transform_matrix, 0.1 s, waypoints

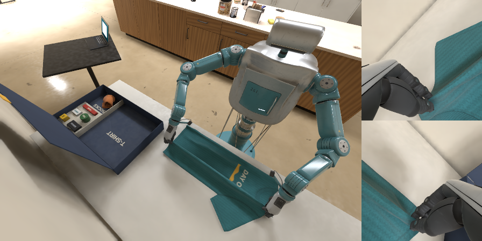R 608 -320 75, -5 0 -100, 100 -2 -5, 0, tips 16 38 125, 23 51 126, 4 51 126. L 625 299 76, -5 0 -100, -100 2 5, 0, tips 15 -36 126, 23 -51 126, 4 -51 126. Base. Camera 1019 53 980, -51 -37 -78, -60 80 1
right matrix: 0.021 0.999 -0.046 0.608 1.000 -0.021 -0.003 -0.320 -0.004 -0.046 -0.999 0.075; gripper: 0.000; thumb: 0.016 0.038 0.125; index: 0.023 0.051 0.126; middle: 0.004 0.051 0.126
left matrix: -0.023 -0.999 -0.047 0.625 -1.000 0.023 0.004 0.299 -0.003 0.047 -0.999 0.076; gripper: 0.000; thumb: 0.015 -0.036 0.126; index: 0.023 -0.051 0.126; middle: 0.004 -0.051 0.126
base: 0.000 0.000 0.000

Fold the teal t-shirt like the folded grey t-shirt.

right matrix: 0.022 0.999 -0.045 0.589 1.000 -0.023 -0.005 -0.320 -0.006 -0.045 -0.999 0.103; gripper: 0.001; thumb: 0.018 0.069 0.112; index: 0.019 0.032 0.117; middle: 0.005 0.042 0.120
left matrix: -0.022 -0.998 -0.059 0.605 -1.000 0.022 0.002 0.300 0.000 0.059 -0.998 0.104; thumb: 0.019 -0.069 0.112; index: 0.018 -0.031 0.116; middle: 0.005 -0.042 0.121
base: 0.000 0.001 0.000
